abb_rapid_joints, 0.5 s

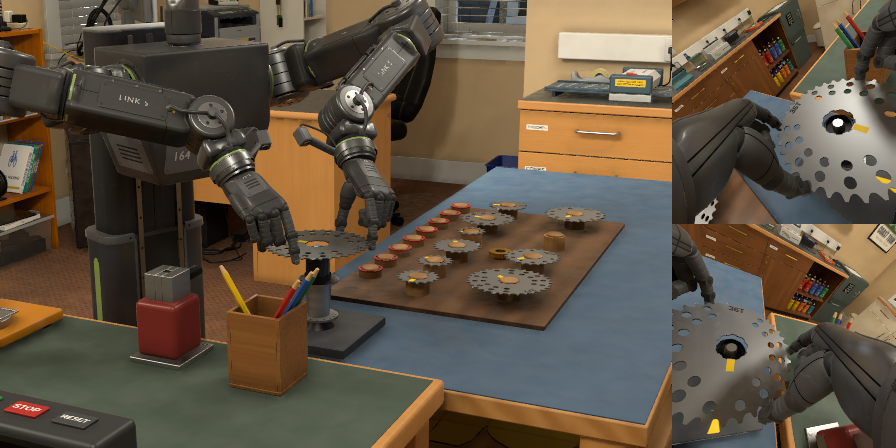R joints 116 55 -121 118 61 -53 87, 540 -188 141, 6 22 -97, 99 -14 3, 50, tips 9 -3 104, 10 82 105, 5 37 58, -8 34 52, -18 34 47. L joints 113 14 -119 98 67 -44 97, 557 -60 138, 0 -26 -97, -99 13 -3, 47, tips 11 1 104, 13 -81 105, 5 -37 62, -8 -34 55, -18 -33 50. Torso joints 707. Base. Camera 1635 -1079 557, -71 65 -26, 67 74 -1
T_ROB_R: MoveAbsJ [115.8,55.1,-120.7,117.9,60.7,-53.2,87.1], vmax, fine, tool0;
T_ROB_R: g_MoveTo 50.2;
T_ROB_R: Set_thumb [8.9,-3.4,104.4];
T_ROB_R: Set_index [10.5,82.2,104.7];
T_ROB_R: Set_middle [5.2,36.7,58.1];
T_ROB_R: Set_ring [-8.0,34.4,51.8];
T_ROB_R: Set_little [-17.6,33.5,46.5];
T_ROB_L: MoveAbsJ [113.2,14.4,-119.0,97.8,67.0,-44.4,97.1], vmax, fine, tool0;
T_ROB_L: g_MoveTo 47.1;
T_ROB_L: Set_thumb [10.9,1.0,104.3];
T_ROB_L: Set_index [12.8,-80.8,105.3];
T_ROB_L: Set_middle [5.1,-36.7,62.3];
T_ROB_L: Set_ring [-8.2,-33.8,55.4];
T_ROB_L: Set_little [-18.0,-33.2,50.2];
Set_torso [706.6];
Set_base [0.0,0.0,0.0];

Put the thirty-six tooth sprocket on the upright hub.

T_ROB_R: MoveAbsJ [113.9,54.7,-121.0,118.1,57.4,-52.6,88.8], vmax, fine, tool0;
T_ROB_R: g_MoveTo 35.7;
T_ROB_R: Set_thumb [13.1,-1.5,105.3];
T_ROB_R: Set_index [12.5,78.9,105.7];
T_ROB_R: Set_middle [5.2,36.7,58.0];
T_ROB_R: Set_ring [-8.0,34.8,51.5];
T_ROB_R: Set_little [-18.1,33.6,46.1];
T_ROB_L: MoveAbsJ [111.9,14.2,-120.1,98.0,63.6,-43.0,100.3], vmax, fine, tool0;
T_ROB_L: g_MoveTo 32.5;
T_ROB_L: Set_thumb [16.1,-5.0,105.2];
T_ROB_L: Set_index [14.8,-76.8,106.3];
T_ROB_L: Set_middle [5.1,-36.4,62.9];
T_ROB_L: Set_ring [-8.2,-33.8,56.2];
T_ROB_L: Set_little [-17.8,-33.2,50.3];
Set_base [-0.1,-0.1,0.0];
